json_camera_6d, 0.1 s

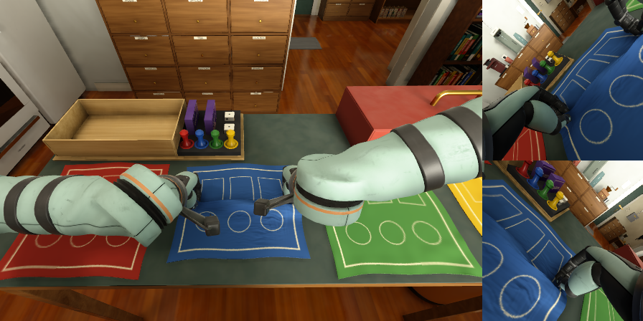R 95 79 455, 0 68 73, 4 -73 68, 0, tips 10 41 100, 15 45 102, 3 46 102. L -96 89 443, 0 64 77, -4 77 -64, 0, tips 15 -41 101, 19 -51 105, 4 -48 104. Base. Head 0 28. Camera 402, 0 -67 -75
{"right": {"position": [0.095, 0.079, 0.455], "rotation": [-0.999, -0.029, 0.028, 0.040, -0.732, 0.680], "gripper": 0.000, "thumb": [0.010, 0.041, 0.100], "index": [0.015, 0.045, 0.102], "middle": [0.003, 0.046, 0.102]}, "left": {"position": [-0.096, 0.089, 0.443], "rotation": [0.999, 0.029, -0.026, -0.039, 0.766, -0.642], "gripper": 0.000, "thumb": [0.015, -0.041, 0.101], "index": [0.019, -0.051, 0.105], "middle": [0.004, -0.048, 0.104]}, "base": [0.000, 0.000, 0.000], "head": [0.002, 0.488]}

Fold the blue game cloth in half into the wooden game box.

{"right": {"position": [0.096, 0.080, 0.455], "rotation": [-0.999, -0.030, 0.029, 0.042, -0.731, 0.681], "gripper": 0.000, "thumb": [0.013, 0.034, 0.104], "index": [0.018, 0.050, 0.105], "middle": [0.003, 0.047, 0.105]}, "left": {"position": [-0.096, 0.089, 0.444], "rotation": [0.999, 0.029, -0.026, -0.039, 0.765, -0.643], "gripper": 0.000, "thumb": [0.017, -0.062, 0.089], "index": [0.017, -0.030, 0.096], "middle": [0.004, -0.040, 0.100]}, "base": [0.000, 0.000, 0.000], "head": [0.002, 0.488]}
